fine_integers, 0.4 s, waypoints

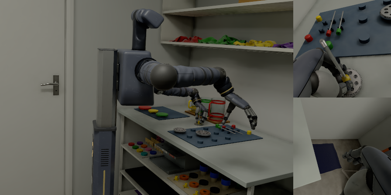R 399 -440 240, 0 0 -100, 87 -50 0, 96, tips 15 -12 123, 21 106 124, 4 106 125, -13 107 122, -28 104 102. L 582 377 24, -25 -22 -94, -65 76 -1, 6, tips 22 -35 124, 24 -60 126, 6 -54 122, -10 -43 56, -22 -42 51. Base. Camera -263 -1557 565, 23 96 -19, 97 -22 5
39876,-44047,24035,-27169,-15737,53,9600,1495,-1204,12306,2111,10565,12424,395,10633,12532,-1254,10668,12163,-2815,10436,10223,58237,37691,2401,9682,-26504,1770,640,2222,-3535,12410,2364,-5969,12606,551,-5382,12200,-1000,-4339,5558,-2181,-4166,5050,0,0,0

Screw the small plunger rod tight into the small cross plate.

39930,-43927,24067,-27245,-15623,74,9600,1492,-1200,12307,2112,10562,12425,393,10631,12533,-1256,10666,12164,-2816,10434,10224,57999,37630,2555,11494,-25721,1956,1815,2096,-2758,12424,2202,-6770,12631,515,-6303,12330,-1006,-4253,5649,-2109,-4172,5114,2,3,6
